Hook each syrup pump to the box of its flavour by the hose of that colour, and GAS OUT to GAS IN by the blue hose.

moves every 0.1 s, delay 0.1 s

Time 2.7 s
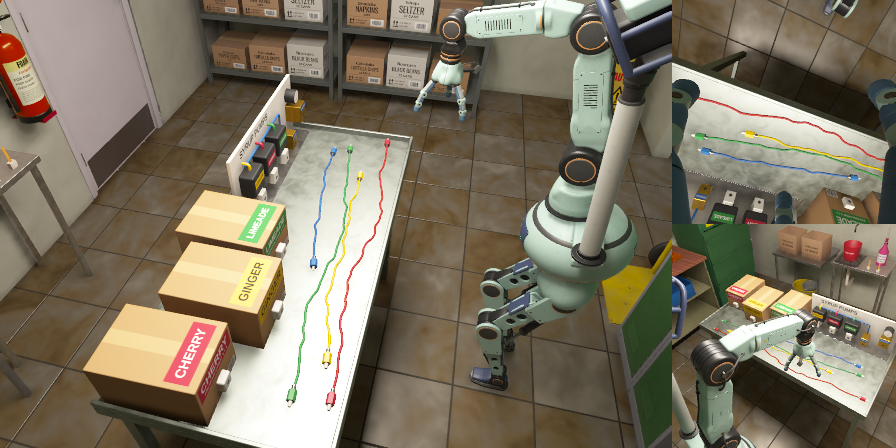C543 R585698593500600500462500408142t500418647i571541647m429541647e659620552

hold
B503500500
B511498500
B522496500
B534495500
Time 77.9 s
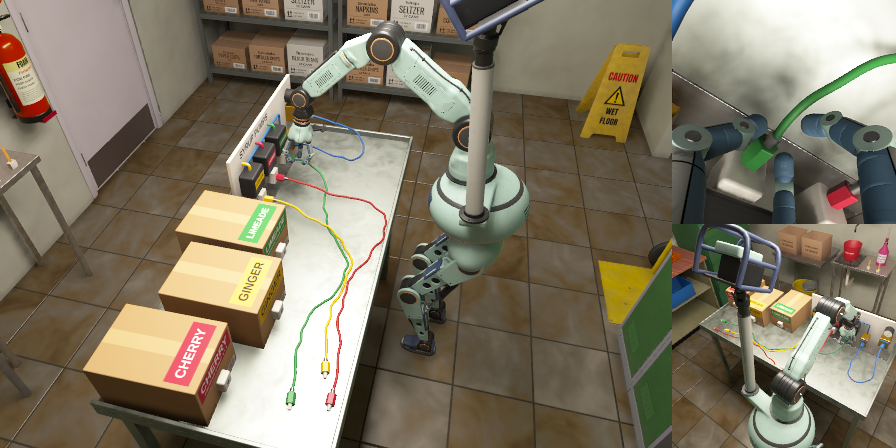C543 R468770625488599495492494400033t500476646i521512646m479512646e540652607

R513477497500487500500t500498501i501501501m499501501
R515475496500484499500m497502502
R517475496500483499500
R519476496499483500500t500498500
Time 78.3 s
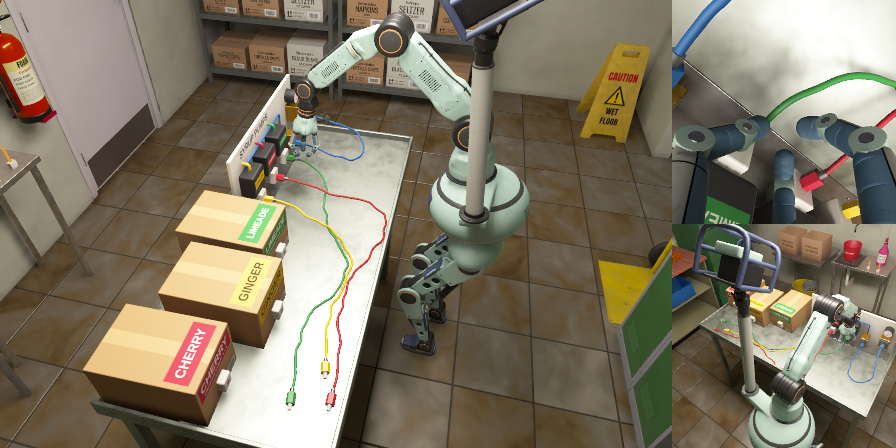C543 R474760624490599493512494401032t500475647i520512646m479512646e547644606

R522479495499483500500
R524480494500482500500
R525483493500482499500
R526485494500483499500
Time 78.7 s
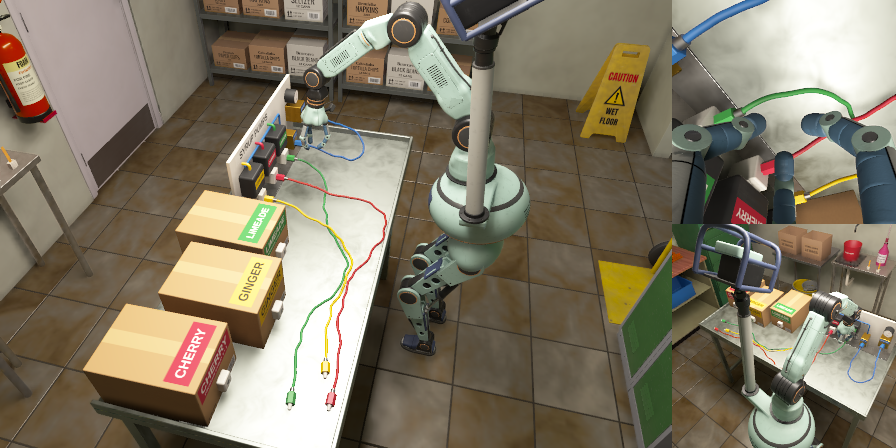C543 R483750621491599490538494408034t500474646i522513647m479513647e556636604

R524487495500483500500
R520489495499484500500
R516492496499486499500
R511494497500490499500
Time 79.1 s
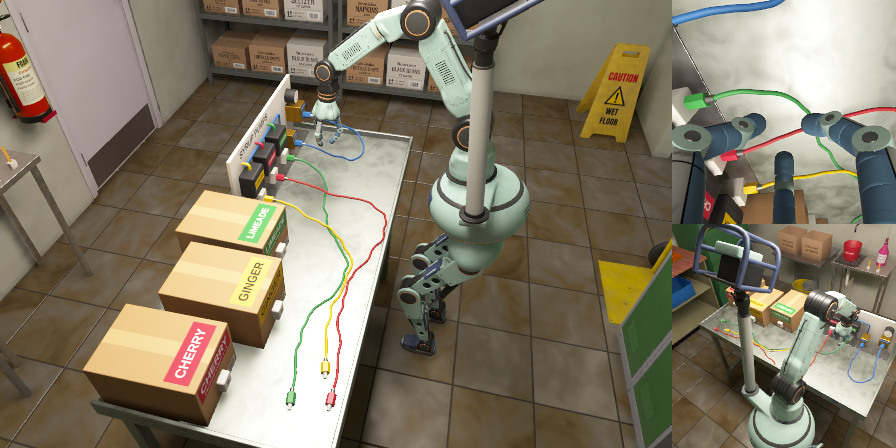C543 R493745619494599488559494420035t500474646i522513647m479513647e563631602

hold
hold
R500500500500499500500
hold
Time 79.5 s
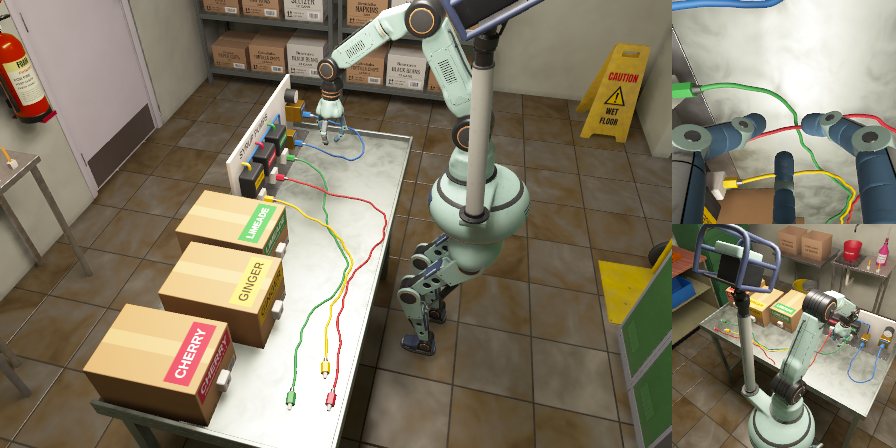C543 R495744618495599488564493424035t500474646i522513647m479513647e564631601

hold
hold
B500501500
B499504500
B498507500
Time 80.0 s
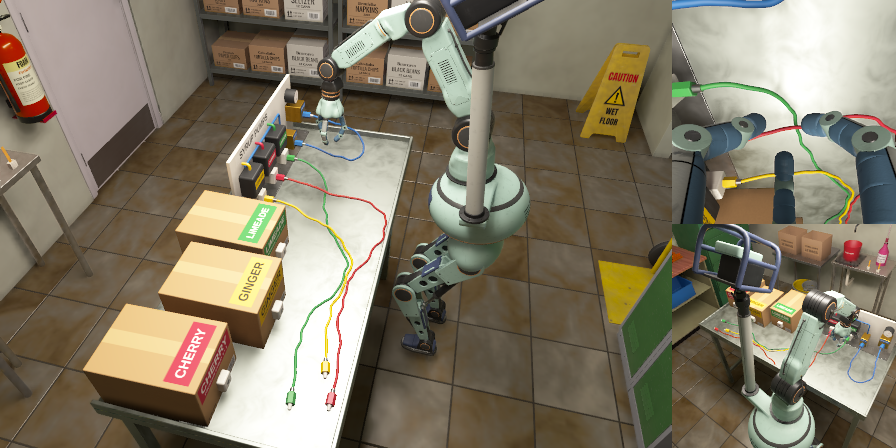C543 R495744618495599487565493424035t500474646i522513647m479513647e564631601

B497510500
B496513500
B496516500
B495519500
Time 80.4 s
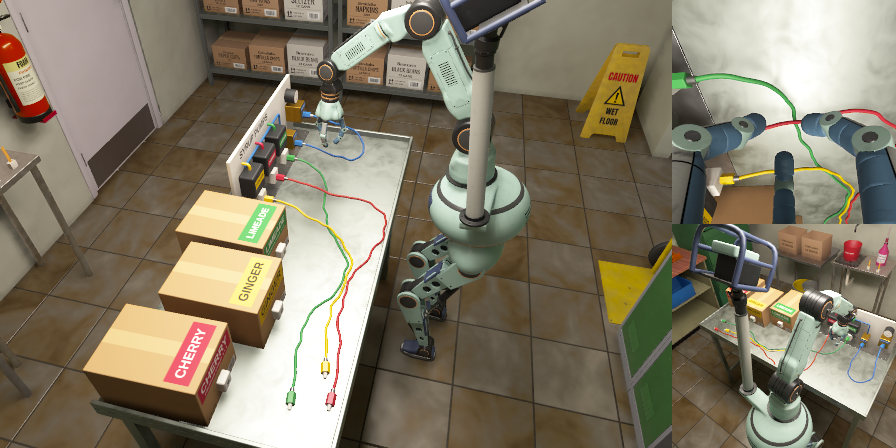C543 R495744613495599487565493424035t500474646i522513647m479513647e563631595

B495522500
B494524499
B493525499
B492528500
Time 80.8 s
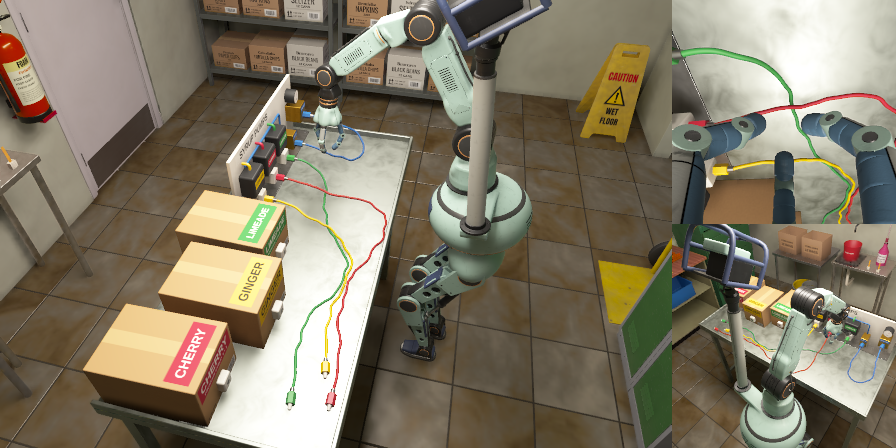C543 R493744603495599488565493424035t500474646i522513647m479513647e562631585

B492530500
B492532500
B491534500
B491535500
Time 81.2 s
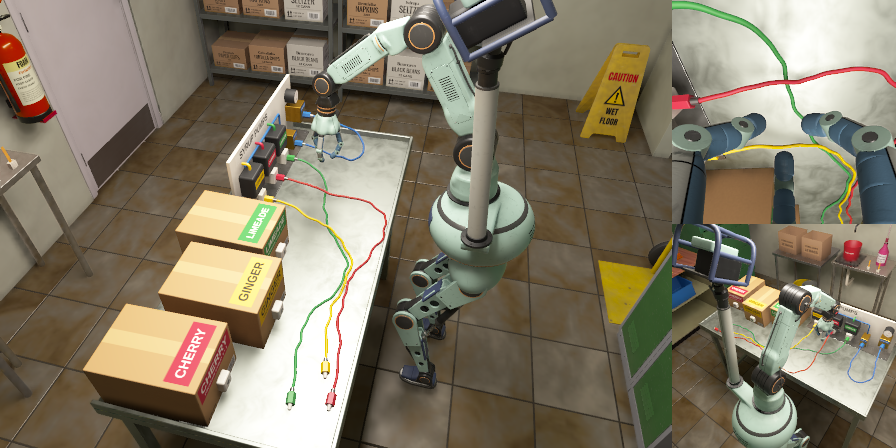C543 R492744590495599487565493424035t500474646i522513647m479513647e560631570

B490536499
B490537499
B490538500
B490539500
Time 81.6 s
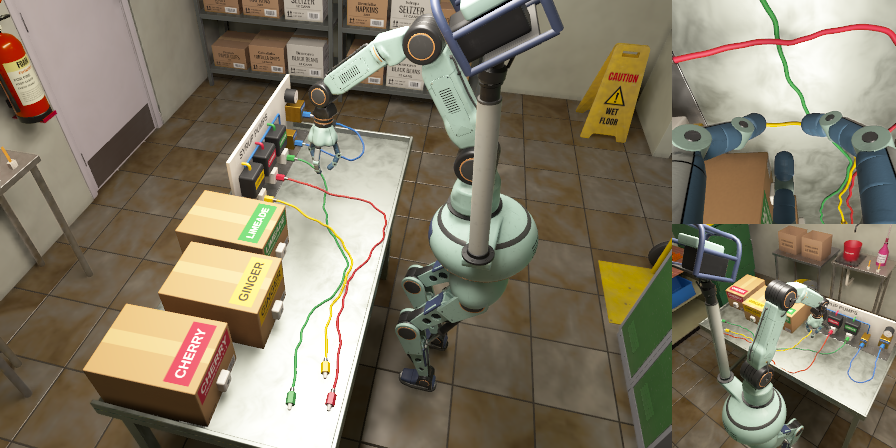C543 R490744573495599488565494424035t500474646i522513647m479513647e558631554

B490539500
B489540499
B489540499
B489540500
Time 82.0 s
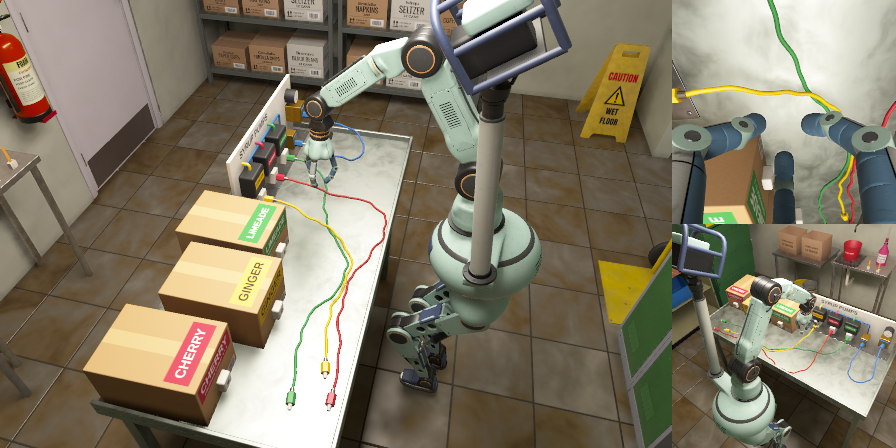C543 R487744556495599487565493424035t500474646i522513647m479513647e555631536

B490538500
B490538500
B490538500
B491536500
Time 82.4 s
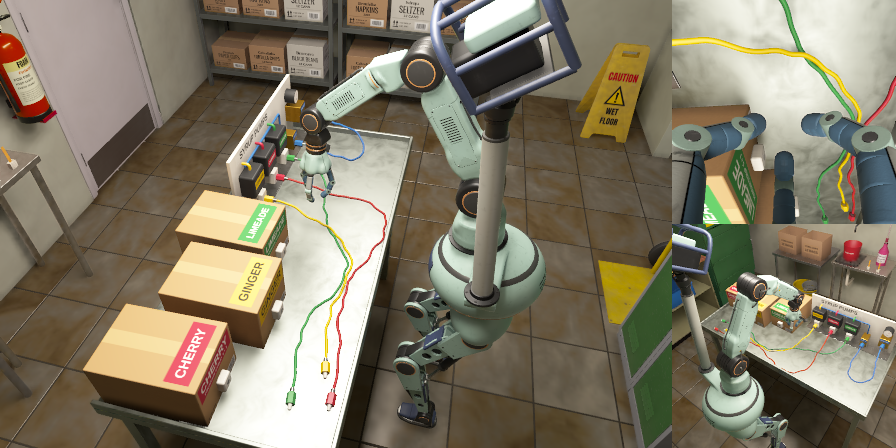C543 R485744539495599488565493424035t500474646i522513647m479513647e553631519

B491535499
B491534499
B491532500
B492530500
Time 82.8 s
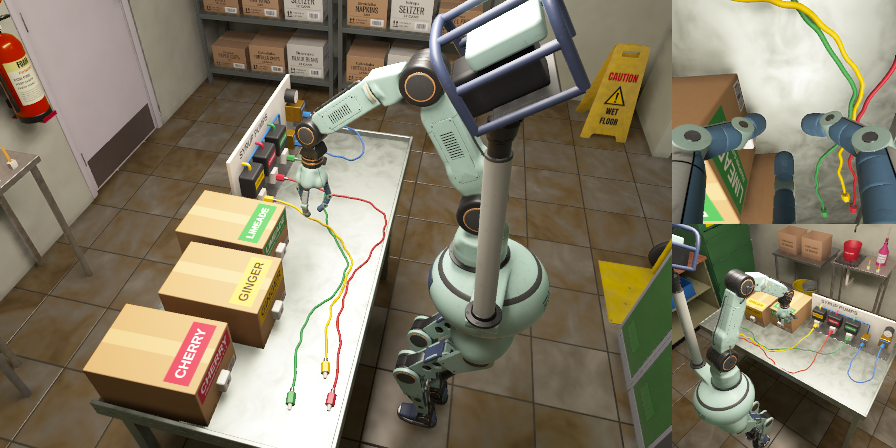C543 R483744523495599488564493424035t500474646i522513647m479513647e551631504

B493527500
B493526500
B494523500
B495521499
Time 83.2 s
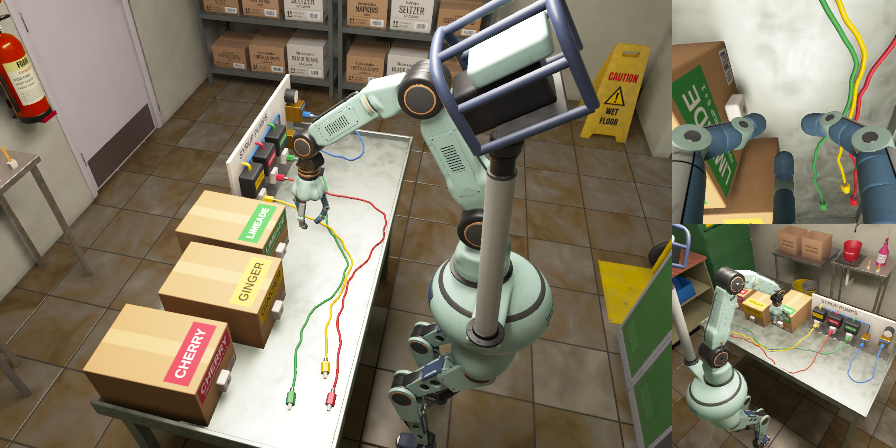C543 R481744511495599488565493424035t500474646i522513647m479513647e550631492

B495519499
B496516500
B497512500
B497510500
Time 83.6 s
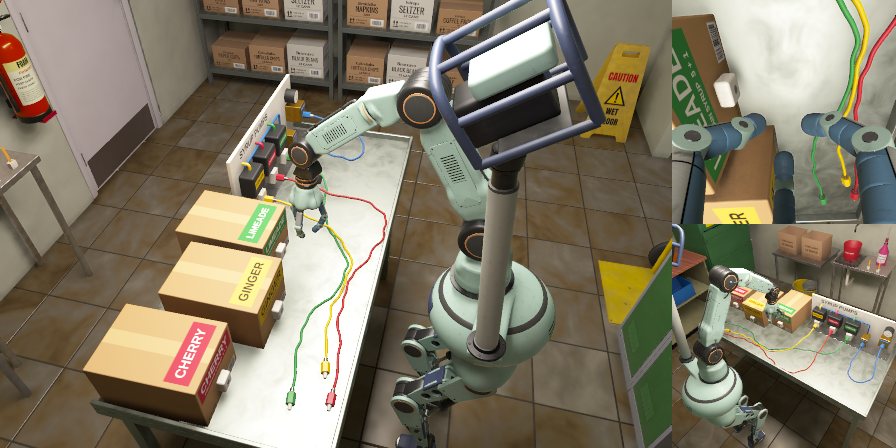C543 R480744503495599488564494424035t500474646i522513647m479513647e548631485

B498507500
B499504500
hold
hold
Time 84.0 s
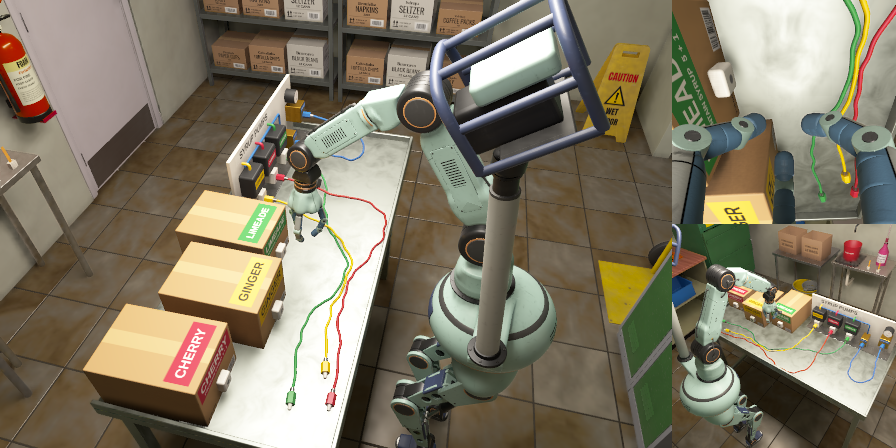C543 R480744500495599488564494424035t500474646i522513647m479513647e548631483

hold
hold
R504501490500497500500
R508503480500494500500
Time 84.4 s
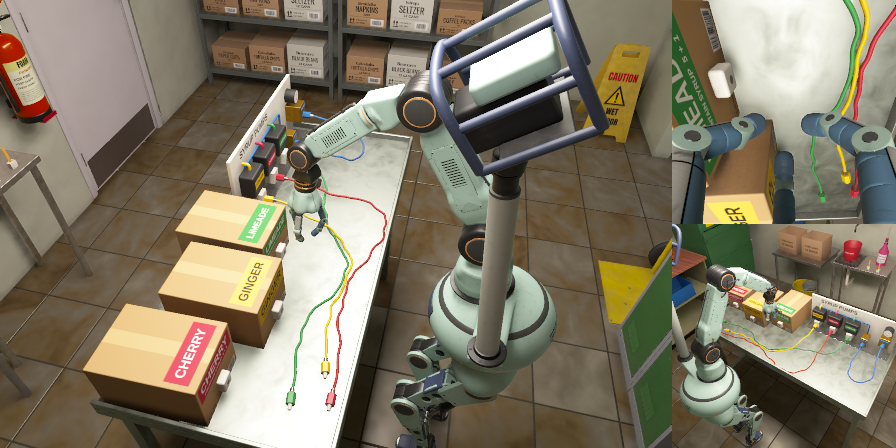C543 R480744500495599488565494424035t500474646i522513647m479513647e549630482

R511505469500492500500
R513506461500491500500
R510508453500490500500
R505508450500490499500
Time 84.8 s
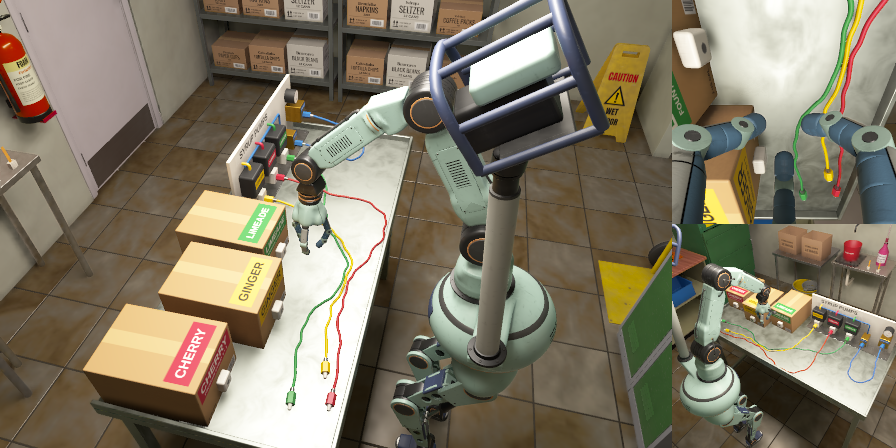C543 R485746486497599487574494433035t500474646i522513647m479513647e551628477

R500509447500489499500
R497510447500489500500
R495510447499490500500
R494509448499490500500
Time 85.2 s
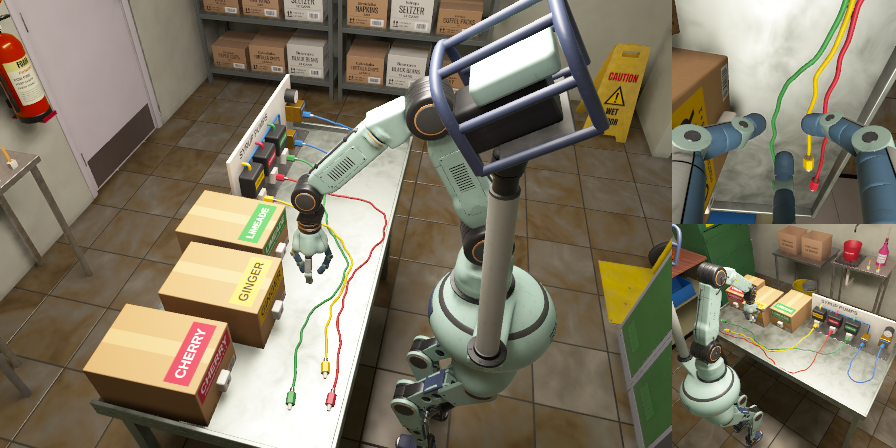C543 R485750463500599488584494446035t500474646i522513647m479513647e548629470

R492509447500489500500
R491510448500490500500
R490510449499490500500
R491511449499490500500
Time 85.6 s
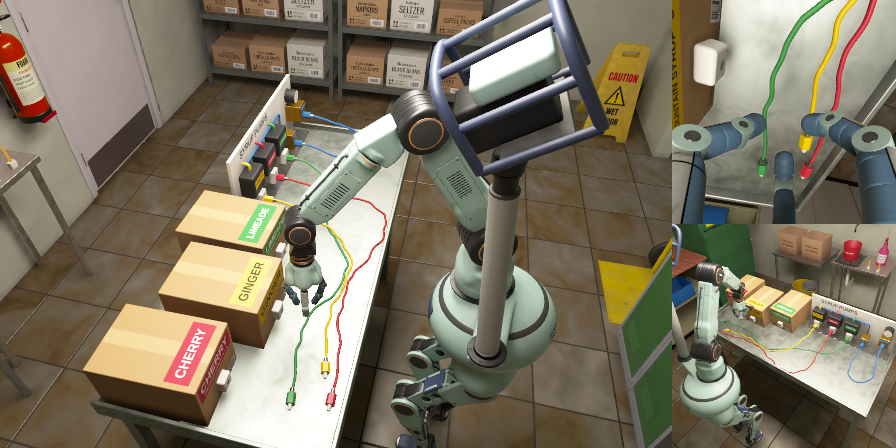C543 R481755440502599489591494459035t500474646i522513647m479513647e540634461

R491512449499490500500
R491513448499489500500
R491515450500489500500
R491519453500490500500
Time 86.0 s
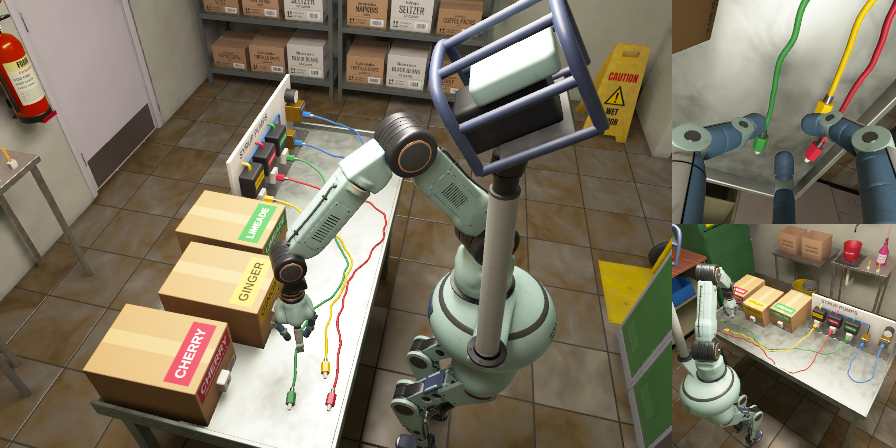C543 R477760418504599489596493475035t500474646i522513647m479513647e533641449

R493525464499490500500
R495530476499490500500
R498527489499492500500
R499520497499494500500
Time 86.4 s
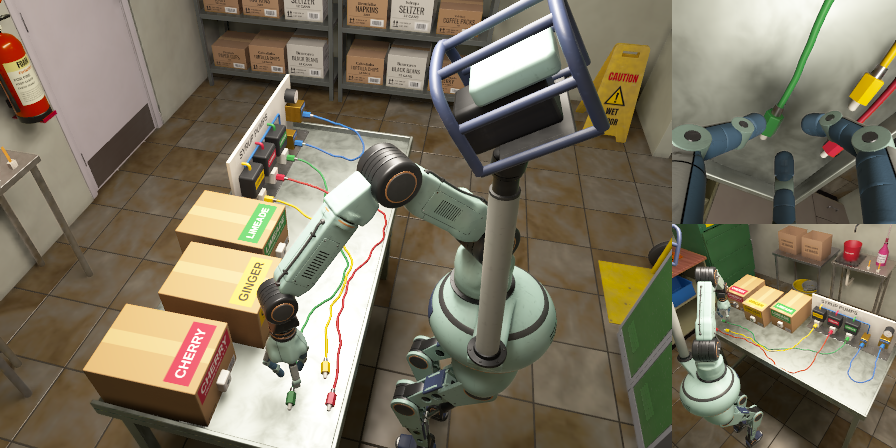C543 R475771404507599490599492490035t500474646i522513647m479513647e525651441

R500510501
hold
hold
R500500500
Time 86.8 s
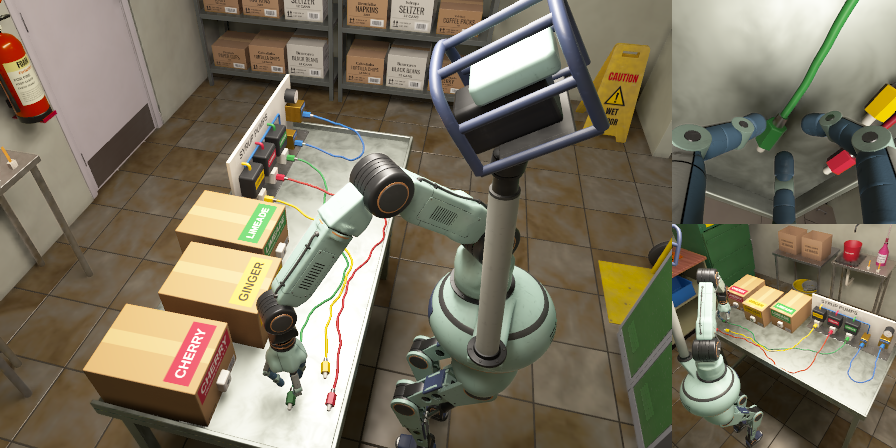C543 R475775404507599490599492493035t500474646i522513647m479513647e524652441

R500501500
R503506501500497501500
R506511501500494501500
R505514500
